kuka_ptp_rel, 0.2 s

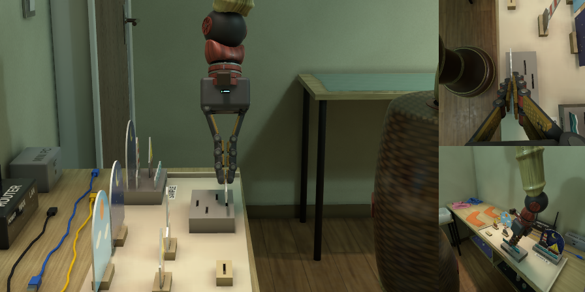R joints 14 23 34 104 36 35 30, 469 -15 842, -8 37 -93, 97 23 0, 2. Torso joints 252. Camera 224 1126 1208, 21 -94 -26, -98 -22 0

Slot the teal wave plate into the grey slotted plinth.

PTP_REL {A1 0.31, A2 0.30, A3 0.10, A4 -0.26, A5 -0.03, A6 -0.07, A7 -0.32}
GRIP(0.0)
